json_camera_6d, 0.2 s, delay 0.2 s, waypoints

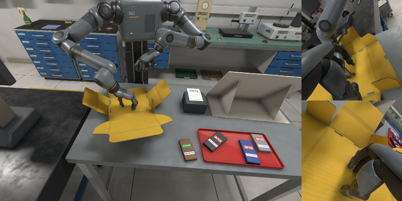R -133 27 816, -3 76 65, 100 -1 6, 41, tips 18 16 123, 26 74 124, 6 74 124, -15 76 121. L -32 -168 818, -7 80 59, 89 -21 40, 28, tips 18 -16 107, 27 -77 109, 6 -44 75, -13 -40 67. Base. Camera 584, 3 -75 -66
{"right": {"position": [-0.133, 0.027, 0.816], "rotation": [-0.052, -0.655, 0.754, 0.998, -0.011, 0.059], "gripper": 0.041, "thumb": [0.018, 0.016, 0.123], "index": [0.026, 0.074, 0.124], "middle": [0.006, 0.074, 0.124], "ring": [-0.015, 0.076, 0.121]}, "left": {"position": [-0.032, -0.168, 0.818], "rotation": [-0.448, -0.559, 0.698, 0.891, -0.215, 0.401], "gripper": 0.028, "thumb": [0.018, -0.016, 0.107], "index": [0.027, -0.077, 0.109], "middle": [0.006, -0.044, 0.075], "ring": [-0.013, -0.040, 0.067]}, "base": [0.000, 0.000, 0.000]}

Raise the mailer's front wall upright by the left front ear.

{"right": {"position": [-0.135, 0.037, 0.828], "rotation": [-0.050, -0.662, 0.748, 0.999, -0.018, 0.051], "gripper": 0.027, "thumb": [0.018, 0.026, 0.122], "index": [0.026, 0.072, 0.124], "middle": [0.006, 0.073, 0.124], "ring": [-0.015, 0.076, 0.121]}, "left": {"position": [-0.054, -0.150, 0.887], "rotation": [-0.466, -0.434, 0.771, 0.882, -0.294, 0.367], "gripper": 0.027, "thumb": [0.018, -0.017, 0.107], "index": [0.027, -0.078, 0.109], "middle": [0.006, -0.044, 0.074], "ring": [-0.013, -0.040, 0.067]}, "base": [0.000, 0.000, 0.000]}
